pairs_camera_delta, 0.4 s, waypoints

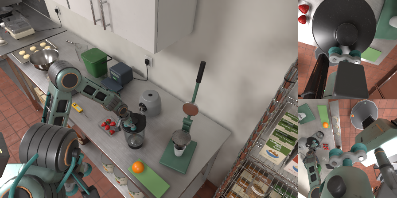R -165 187 486, -4 58 81, -49 70 -52, 40. L -104 154 1180, 23 59 77, 83 30 -48, 40. Camera 1181, 0 -70 -71

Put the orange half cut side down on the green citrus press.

R: position x=+0 y=+2 z=-2 rotation rx=+0.2 ry=+0.0 rz=+0.0 | L: position x=+7 y=+66 z=-63 rotation rx=+4.2 ry=+10.8 rz=+10.1
